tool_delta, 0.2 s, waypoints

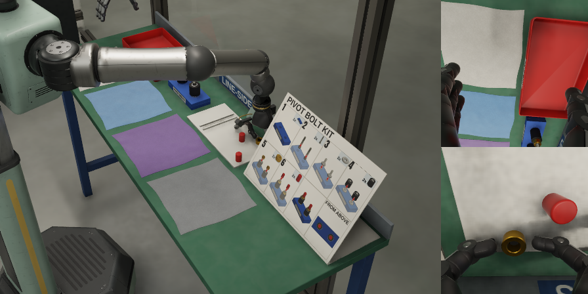R 134 1213 1477, 1 100 1, -57 0 82, 39, tips 0 -30 129, 23 102 129, 0 27 131, -23 100 132. L -397 1003 2023, 0 100 -1, 85 1 52, 126, tips 0 76 145, 23 -74 147, 0 -74 147, -23 -74 147. Base. Camera 1224, 0 64 77, 100 0 0

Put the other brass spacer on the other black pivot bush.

R500500500500500500494t500504500i500500500m500497500r500503497 L500500500
